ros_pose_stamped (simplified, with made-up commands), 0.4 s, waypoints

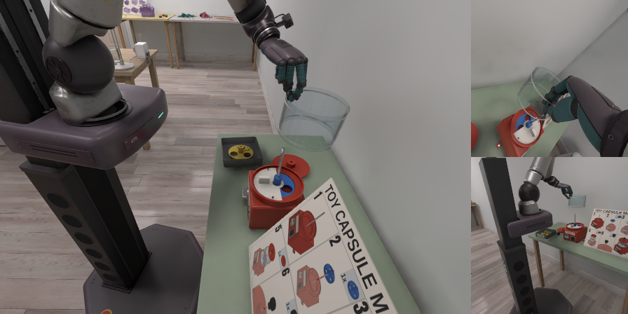R 480 167 1073, 20 -17 -96, 72 -64 27, 0, tips 15 41 123, 24 52 125, 6 53 125, -10 43 56, -22 41 51. Base. Camera 454 -388 1293, -15 77 -61, 98 22 3
pose: {position: {x: 0.4804, y: 0.1668, z: 1.0726}, orientation: {x: 0.903, y: 0.407, z: 0.056, w: 0.122}}
gripper: {position: 0.0000}
thumb: {thumb_x: 0.0155, thumb_y: 0.0412, thumb_z: 0.1231}
index: {index_x: 0.0238, index_y: 0.0519, index_z: 0.1251}
middle: {middle_x: 0.0063, middle_y: 0.0526, middle_z: 0.1246}
ring: {ring_x: -0.0103, ring_y: 0.0427, ring_z: 0.0559}
little: {little_x: -0.0218, little_y: 0.0411, little_z: 0.0511}
base: {forward: 0.0000, left: 0.0000, turn_left: 0.000}

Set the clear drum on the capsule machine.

pose: {position: {x: 0.4329, y: 0.1357, z: 1.0159}, orientation: {x: 0.896, y: 0.428, z: 0.053, w: 0.109}}
thumb: {thumb_x: 0.0212, thumb_y: 0.0771, thumb_z: 0.1021}
index: {index_x: 0.0184, index_y: 0.0319, index_z: 0.1147}
middle: {middle_x: 0.0046, middle_y: 0.0343, middle_z: 0.1128}
ring: {ring_x: -0.0105, ring_y: 0.0430, ring_z: 0.0557}
little: {little_x: -0.0214, little_y: 0.0411, little_z: 0.0510}
